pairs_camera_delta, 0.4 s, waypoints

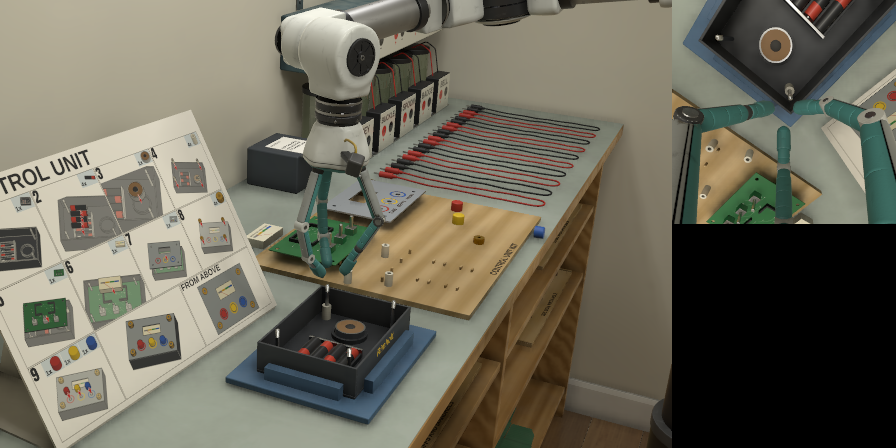R -7 56 1271, -5 93 37, -97 -13 21, 24, tips 0 -18 199, 16 9 199, -16 9 199. Base. Camera 616, 5 -93 -37

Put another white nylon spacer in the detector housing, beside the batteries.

position x=+28 y=-29 z=+109 rotation rx=-0.6 ry=+15.6 rz=+6.3 grip=+1 thumb thumb_x=+0 thumb_y=+0 thumb_z=+0 index index_x=+0 index_y=+0 index_z=+0 middle middle_x=+0 middle_y=+0 middle_z=+0 | base forward=+0 left=+0 turn_left=+0.0
